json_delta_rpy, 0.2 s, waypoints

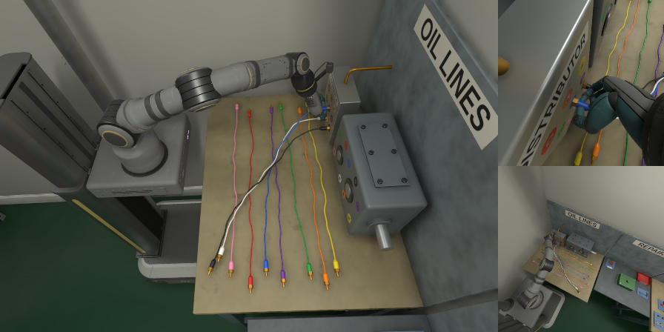R 649 157 89, 55 47 -69, -2 -82 -57, 0, tips 12 31 88, 15 50 91, 5 38 53. Base. Camera 431 -516 810, -5 54 -84, 100 -1 -7

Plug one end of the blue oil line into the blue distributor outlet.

{"arm": {"position": {"x": 3.0, "y": 0.4, "z": 1.3}, "rotation": {"roll": 0.0, "pitch": -0.3, "yaw": 0.3}, "thumb": {"thumb_x": 2.5, "thumb_y": 8.0, "thumb_z": -4.0}, "index": {"index_x": 2.0, "index_y": -9.5, "index_z": -5.0}, "middle": {"middle_x": 0.0, "middle_y": -0.5, "middle_z": 0.1}}, "base": {"forward": 0.2, "left": -0.1, "turn_left": 0.0}}
